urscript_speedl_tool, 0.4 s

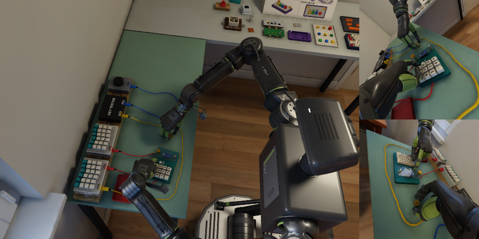R 11 1120 650, -2 100 -5, -79 -5 -61, 23, tips 15 28 124, 24 66 125, 6 66 125, -10 41 66, -21 40 59. L -76 1129 463, 2 99 10, -18 10 -98, 0, tips 33 -78 94, 29 -112 120, 6 -40 64, -10 -38 59, -22 -38 55. Base. Camera 1140, 4 84 55, 100 -4 0

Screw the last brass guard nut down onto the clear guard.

speedl(in_tool([0.001, 0.002, 0.006, -0.02, -0.01, 0.00]), a=5) # right
rq_move(208) # right
set_thumb([0.000, 0.010, 0.000]) # right
set_index([0.000, -0.012, 0.000]) # right
set_middle([0.000, -0.013, 0.000]) # right
set_ring([0.000, 0.000, 0.000]) # right
set_little([0.000, 0.000, 0.000]) # right
speedl(in_tool([0.000, 0.000, 0.000, 0.00, 0.00, 0.00]), a=5) # left
rq_move(255) # left
set_thumb([0.000, 0.000, 0.000]) # left
set_index([0.002, 0.003, 0.003]) # left
set_middle([0.000, 0.000, 0.000]) # left
set_ring([0.000, 0.000, 0.000]) # left
set_little([0.000, 0.000, 0.000]) # left
set_base([0.000, 0.000, 0.000])
